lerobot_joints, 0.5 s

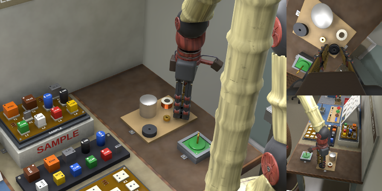R joints 4 23 30 96 0 31 -61, 570 -42 876, -1 0 -100, 83 -56 -1, 41. Torso joints 251. Camera -397 452 1744, 74 -28 -61, -33 -94 3
{"j1.pos": 4.5, "j2.pos": 23.1, "j3.pos": 29.9, "j4.pos": 96.2, "j5.pos": 0.0, "j6.pos": 30.9, "j7.pos": -60.7, "grip.pos": 31, "t1.pos": 251.4}

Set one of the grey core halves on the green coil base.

{"j1.pos": 3.8, "j2.pos": 10.4, "j3.pos": 30.8, "j4.pos": 108.1, "j5.pos": 0.0, "j6.pos": 30.9, "j7.pos": -60.0, "grip.pos": 27, "t1.pos": 251.5}
